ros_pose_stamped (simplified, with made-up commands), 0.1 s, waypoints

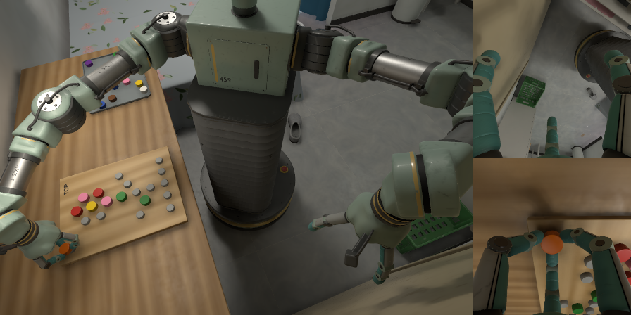R 637 -398 821, 0 0 -100, -100 -5 0, 25, tips 0 -21 146, 19 10 146, -17 10 145. L 495 330 1041, 0 0 -100, 0 -100 0, 142, tips 0 82 147, 71 -41 147, -71 -41 147. Base. Camera 683 152 1574, -50 -15 -85, -23 97 -4
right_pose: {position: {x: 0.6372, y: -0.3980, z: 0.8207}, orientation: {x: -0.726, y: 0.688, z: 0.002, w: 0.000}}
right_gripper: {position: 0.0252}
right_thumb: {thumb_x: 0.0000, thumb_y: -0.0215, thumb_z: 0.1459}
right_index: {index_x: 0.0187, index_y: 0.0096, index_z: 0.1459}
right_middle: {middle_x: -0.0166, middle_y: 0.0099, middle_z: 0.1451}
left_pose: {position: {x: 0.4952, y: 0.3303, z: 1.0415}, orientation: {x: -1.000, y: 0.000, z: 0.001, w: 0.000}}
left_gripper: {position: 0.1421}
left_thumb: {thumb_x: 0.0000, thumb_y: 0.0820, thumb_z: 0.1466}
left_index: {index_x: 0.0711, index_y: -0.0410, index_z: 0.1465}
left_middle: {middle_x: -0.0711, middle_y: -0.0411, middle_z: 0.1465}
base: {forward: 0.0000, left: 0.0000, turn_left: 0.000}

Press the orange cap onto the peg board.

right_pose: {position: {x: 0.6371, y: -0.3987, z: 0.8415}, orientation: {x: -0.730, y: 0.684, z: -0.002, w: -0.001}}
right_gripper: {position: 0.0110}
right_thumb: {thumb_x: 0.0000, thumb_y: -0.0114, thumb_z: 0.1417}
right_index: {index_x: 0.0066, index_y: 0.0042, index_z: 0.1406}
right_middle: {middle_x: -0.0063, middle_y: 0.0029, middle_z: 0.1409}
left_pose: {position: {x: 0.4962, y: 0.3296, z: 1.0413}, orientation: {x: -1.000, y: -0.001, z: 0.000, w: 0.000}}
base: {forward: -0.0007, left: 0.0004, turn_left: 0.001}
